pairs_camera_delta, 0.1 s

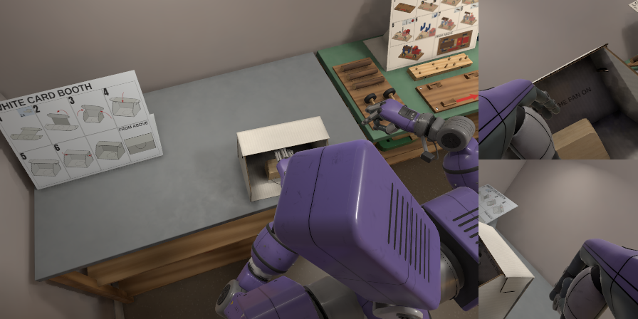R 368 -107 927, -42 11 90, -66 -72 -22, 0, tips 21 44 80, 17 48 125, 6 44 74, -10 40 66. L 158 25 1005, 3 -5 100, 23 97 4, 84, tips 15 3 125, 21 -97 126, 4 -96 126, -13 -97 122. Base. Camera 960, -1 -49 -87

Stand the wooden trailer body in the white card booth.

R: position x=+0 y=+0 z=+0 thumb thumb_x=+0 thumb_y=+0 thumb_z=+0 index index_x=+0 index_y=+0 index_z=+0 middle middle_x=+0 middle_y=+0 middle_z=+0 ring ring_x=+0 ring_y=+0 ring_z=+0 | L: position x=+11 y=+38 z=-31 rotation rx=-2.9 ry=-5.0 rz=+2.6 grip=+12 thumb thumb_x=+0 thumb_y=+9 thumb_z=-2 index index_x=+0 index_y=-8 index_z=-2 middle middle_x=+0 middle_y=-9 middle_z=-1 ring ring_x=+0 ring_y=-9 ring_z=+0 | base forward=+0 left=+0 turn_left=+0.0
